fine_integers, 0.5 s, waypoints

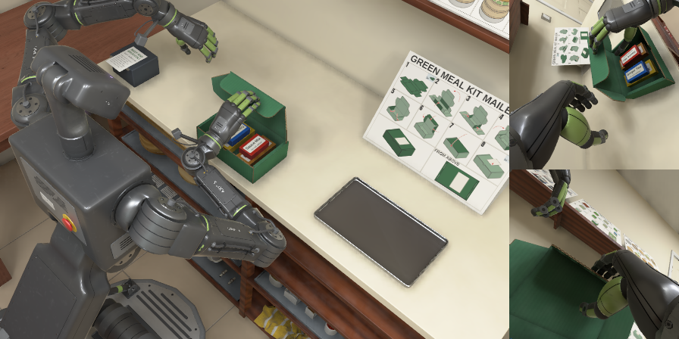R 520 -17 1030, 95 2 -30, 30 1 95, 62, tips 15 9 124, 21 85 126, 4 86 125, -12 86 122, -27 84 110. L 525 181 1100, 39 14 -91, -34 94 0, 51, tips 15 -14 124, 21 -80 125, 4 -80 125, -13 -80 122, -27 -82 109. Base. Camera -323 -769 2084, 50 42 -76, 68 -73 5
52002,-1677,102984,14159,14472,10658,6179,1482,866,12444,2123,8486,12567,395,8606,12523,-1242,8572,12185,-2735,8353,11012,52548,18084,109971,-4714,26781,1048,5091,1509,-1394,12450,2144,-7990,12539,394,-7981,12523,-1250,-7982,12189,-2709,-8184,10917,0,0,0

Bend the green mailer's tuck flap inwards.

48616,-5791,106753,14312,18004,10048,5523,1464,1133,12452,2097,8118,12573,395,8311,12534,-1235,8293,12190,-2760,8439,10930,52553,18069,109971,-4712,26781,1064,5057,1521,-1418,12446,2148,-8026,12559,398,-8025,12517,-1247,-8002,12192,-2715,-8200,10915,16,-26,-2
